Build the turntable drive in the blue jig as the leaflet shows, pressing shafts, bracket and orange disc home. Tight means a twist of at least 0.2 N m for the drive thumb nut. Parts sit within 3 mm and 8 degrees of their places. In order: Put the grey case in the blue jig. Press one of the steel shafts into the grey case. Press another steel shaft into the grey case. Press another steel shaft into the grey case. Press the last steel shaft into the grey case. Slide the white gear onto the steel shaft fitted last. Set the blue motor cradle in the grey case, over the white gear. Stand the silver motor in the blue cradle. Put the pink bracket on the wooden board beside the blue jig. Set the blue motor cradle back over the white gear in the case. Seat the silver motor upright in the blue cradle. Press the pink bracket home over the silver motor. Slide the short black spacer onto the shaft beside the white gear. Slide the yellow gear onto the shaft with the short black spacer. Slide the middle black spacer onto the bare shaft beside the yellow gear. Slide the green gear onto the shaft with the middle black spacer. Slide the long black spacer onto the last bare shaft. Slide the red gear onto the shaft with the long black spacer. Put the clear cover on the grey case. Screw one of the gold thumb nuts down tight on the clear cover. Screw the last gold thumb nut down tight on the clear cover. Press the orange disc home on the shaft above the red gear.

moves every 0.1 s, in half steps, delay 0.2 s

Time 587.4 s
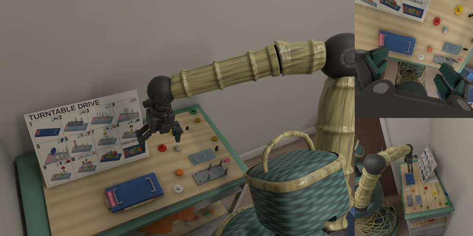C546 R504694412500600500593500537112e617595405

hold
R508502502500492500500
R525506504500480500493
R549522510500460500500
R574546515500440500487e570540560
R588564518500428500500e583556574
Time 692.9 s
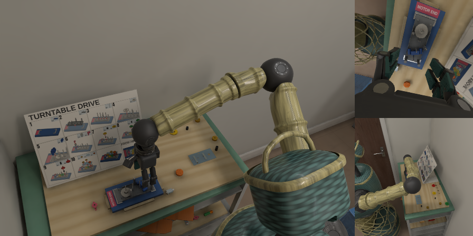C546 R494732403499600500458500591074e601645450

hold
R481508492500508500495
R465516488500516500492
R462524486500516500500
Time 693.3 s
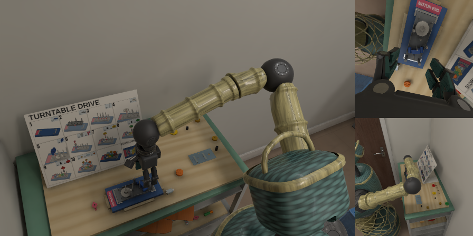C546 R491733402500600500462500592067e599645449

R472526489500512500500e464508495
R487518495e479510500
Re493504501
R498498499502500501500
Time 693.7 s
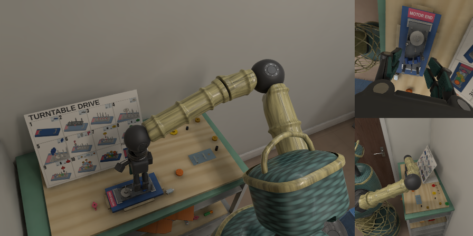C546 R486738401500600500469500595067e592646448

R501498498
hold
R500502500500500500497
R500516500
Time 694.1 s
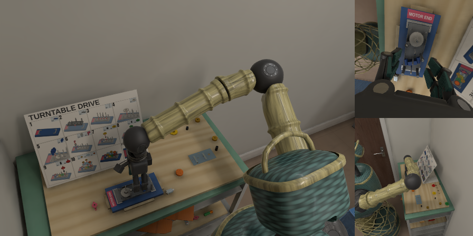C546 R486737400500600501469499595067e591645447

R498532499500500500497e492520507
R498540499
R500540500
R501530498
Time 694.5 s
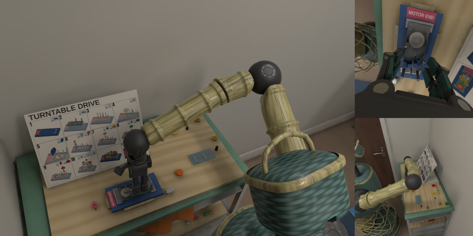C546 R486743401500600500469500595060e590648448

R501518498
R500508500
hold
hold
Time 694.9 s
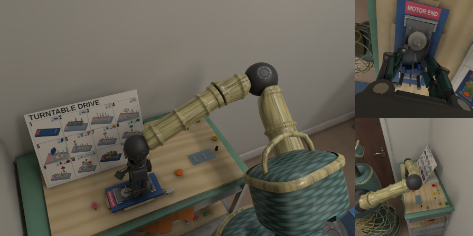C546 R486748400500600501469499595060e588650449

hold
R500500500500500500489
hold
hold
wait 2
